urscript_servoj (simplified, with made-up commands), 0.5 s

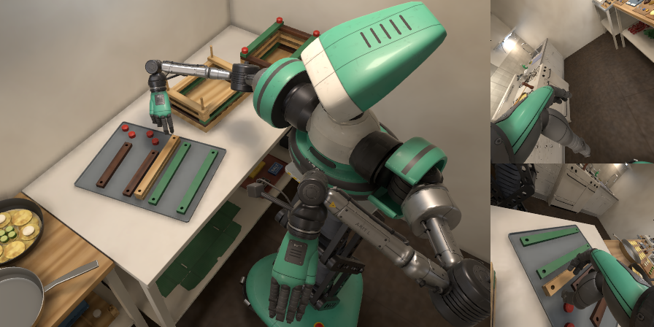R joints -32 52 56 70 91 -103 -101, 182 -633 114, 0 0 -100, 53 85 0, 40, tips 15 20 124, 24 75 126, 6 74 125, -10 40 66, -22 39 60. L joints 107 53 -71 121 75 -115 87, 409 198 450, 0 1 -100, -87 -50 0, 96, tips 15 12 123, 21 -106 124, 4 -106 125, -13 -107 122, -28 -104 102. Torso joints 387. Base. Camera 674 420 1244, -40 -49 -77, -76 65 -3
right: servoj([-0.5528, 0.9090, 0.9786, 1.2131, 1.5908, -1.7930, -1.7709])
right: rq_move(150)
right: set_thumb([0.015, 0.020, 0.124])
right: set_index([0.024, 0.075, 0.126])
right: set_middle([0.006, 0.074, 0.125])
right: set_ring([-0.010, 0.040, 0.066])
right: set_little([-0.022, 0.039, 0.060])
left: servoj([1.8598, 0.9325, -1.2417, 2.1065, 1.3107, -2.0125, 1.5134])
left: rq_move(0)
left: set_thumb([0.015, 0.012, 0.123])
left: set_index([0.021, -0.106, 0.124])
left: set_middle([0.004, -0.106, 0.125])
left: set_ring([-0.013, -0.107, 0.122])
left: set_little([-0.028, -0.104, 0.102])
set_torso([0.387])
set_base([0.000, 0.000, 0.0000])

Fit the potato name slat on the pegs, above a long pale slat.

right: servoj([-0.3701, 1.1314, 0.5064, 1.0969, 1.7197, -1.8079, -2.1087])
right: rq_move(149)
right: set_little([-0.021, 0.039, 0.059])
